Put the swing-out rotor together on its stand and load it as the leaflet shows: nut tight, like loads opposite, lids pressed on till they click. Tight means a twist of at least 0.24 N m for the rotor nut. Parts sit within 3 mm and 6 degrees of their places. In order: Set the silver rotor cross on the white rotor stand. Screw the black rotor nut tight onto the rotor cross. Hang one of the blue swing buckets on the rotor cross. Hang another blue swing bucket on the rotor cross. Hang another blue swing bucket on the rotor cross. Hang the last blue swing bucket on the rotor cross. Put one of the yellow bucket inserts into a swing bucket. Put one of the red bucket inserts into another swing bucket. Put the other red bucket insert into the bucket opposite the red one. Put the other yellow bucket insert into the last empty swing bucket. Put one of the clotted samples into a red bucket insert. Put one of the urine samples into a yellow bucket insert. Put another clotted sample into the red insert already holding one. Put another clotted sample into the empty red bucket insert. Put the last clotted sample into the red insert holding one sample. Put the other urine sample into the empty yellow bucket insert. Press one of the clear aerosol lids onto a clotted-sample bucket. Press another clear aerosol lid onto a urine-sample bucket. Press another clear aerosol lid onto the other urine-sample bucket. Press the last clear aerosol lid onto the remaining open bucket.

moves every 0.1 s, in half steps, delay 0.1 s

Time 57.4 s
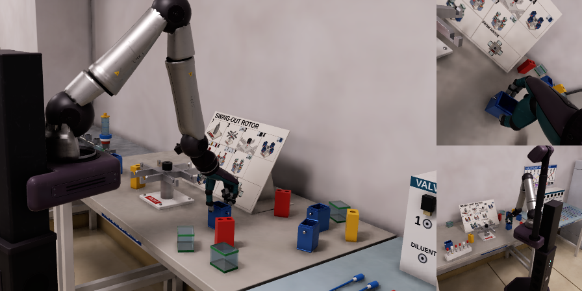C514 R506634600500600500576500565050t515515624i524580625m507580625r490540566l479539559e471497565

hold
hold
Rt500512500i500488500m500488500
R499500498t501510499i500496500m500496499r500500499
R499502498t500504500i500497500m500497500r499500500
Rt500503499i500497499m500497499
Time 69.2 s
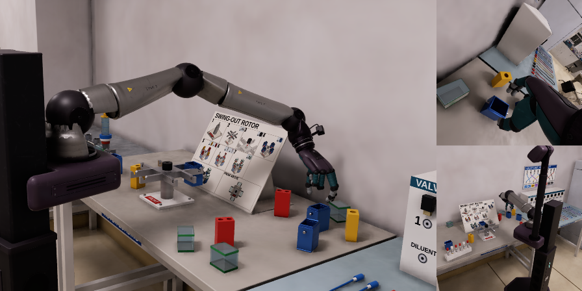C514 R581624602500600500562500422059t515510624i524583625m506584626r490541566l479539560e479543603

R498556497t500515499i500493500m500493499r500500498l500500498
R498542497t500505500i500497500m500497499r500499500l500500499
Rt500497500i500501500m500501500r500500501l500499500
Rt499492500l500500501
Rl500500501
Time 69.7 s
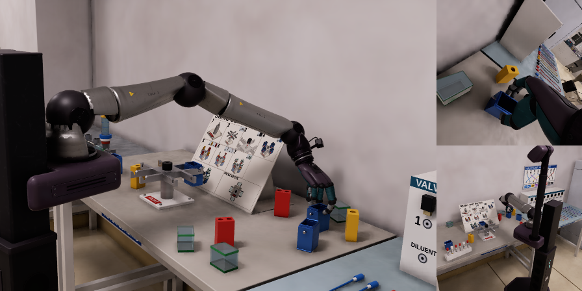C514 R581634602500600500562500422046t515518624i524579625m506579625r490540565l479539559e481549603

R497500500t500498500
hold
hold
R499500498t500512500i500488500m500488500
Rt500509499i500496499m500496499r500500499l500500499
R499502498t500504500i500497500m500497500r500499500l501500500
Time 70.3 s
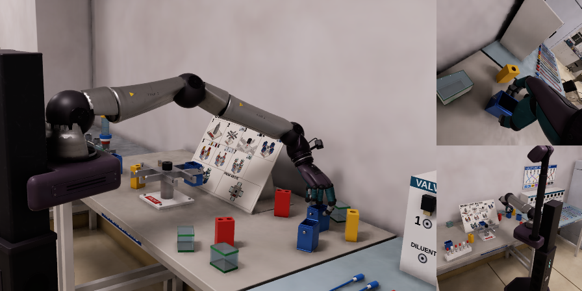C514 R581635602500600500562500422042t515518624i524575626m507575626r490540566l479539560e481549603

Rt500502500i500497500m500498500
R499502498t501516497i499489499m499490498r500500498l500500499
R499500498t503530491i498483496m499484495r500500497l500500497
R497490500t504535488i498481495m499482494r500500497
R497476500r500500497l501500497
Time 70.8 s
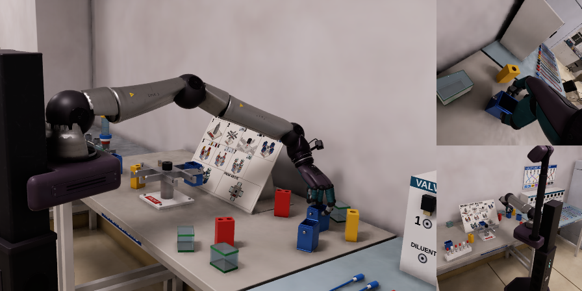C514 R581635602500600500562500422036t515521624i523572625m506573625r490540564l479539557e481550603

R497446500t504535488i498481495m500482494r500500497
R497418500r500500497l501501498
R491392502t503534488r500500497l500500498
R480384503498500501500t503532489i499482495m499484494l500500498
R454396516498502501500t502530490i499484496m499485495r500501497l500500498
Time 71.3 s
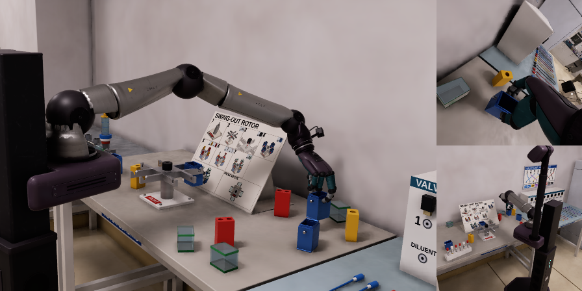C514 R580623602500600500562500422036t515521624i523572625m507572625r491540560l479540554e479543603

R426418525497502502500t502529491m499486495l500501498
R396444536497502502500t502528492i498485497
R377462541495502504500t502527492m500487496r499501499l500501499
R365472545i499486497l500501499
R361478546497502505500t502526493r499501499
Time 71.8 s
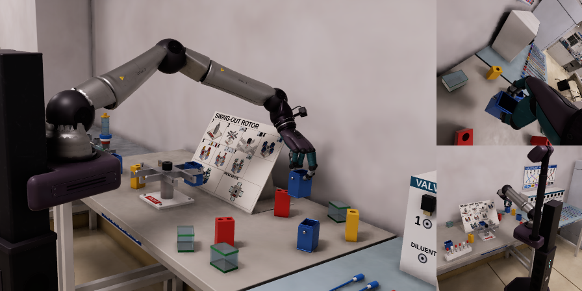C514 R564609608499600498561500421036t515521624i523572626m507572625r490541557l479541551e466526610

R359480547497502505500t502525493m499487496r500502499
R359480547497502505500t502524494i498487497m499488496
R359480547497502505500t502523494
R359480547497502505500
R361480546497502505500
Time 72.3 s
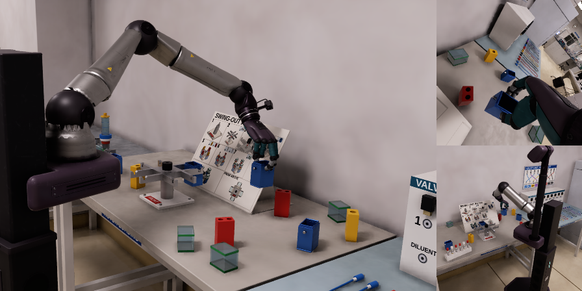C514 R536605618496600496560500420036t515521624i524572626m506572625r490543556l478541551e445514617

R361480546497502505500t502526493i499486497m499487496
R361480546497502505500t502528491i499485496m499486495
R362482548497502505500
R362482548497502505500i498485496
R361482546497502505500t503529491
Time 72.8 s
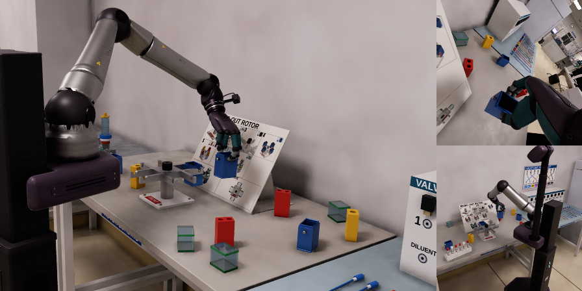C514 R509602628493600494559499419036t515521624i524572626m506572625r490543556l478541551e426506618

R365484545497502505500t503530491i498484496m500485495
R373488542497502505500
R395502535
R419518526t503529491i498485496m499486495
R450526514500500503500t503528492i498486496m499487496
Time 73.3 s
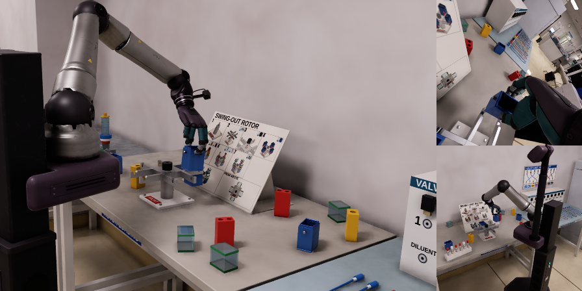C514 R484600636491599492558499419036t515521624i524572626m507572625r490543556l478541551e410502616

R474524505500500503500
R490516500
hold
hold
Rt503529491i499485496m500486495
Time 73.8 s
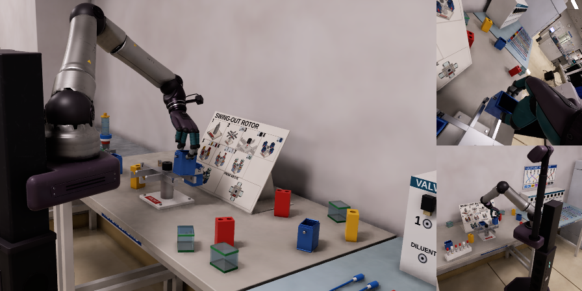C514 R479604638490599492558499419036t515521624i523572625m506572625r490543556l478541551e408503617

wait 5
R502498496
hold
hold
R501498492500504500500
R500498490500508500500
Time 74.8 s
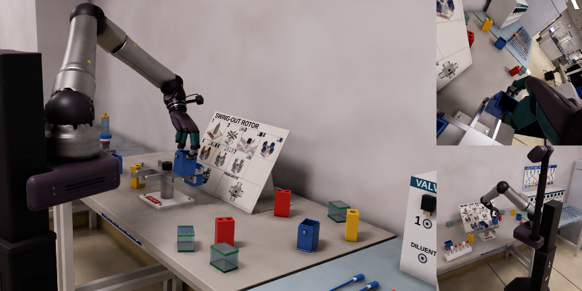C514 R479605638489599492558500419036t515521624i524572625m507572625r490543556l478541551e408503618

R500502490
R499504493
R499508496
R500508497
R502508499
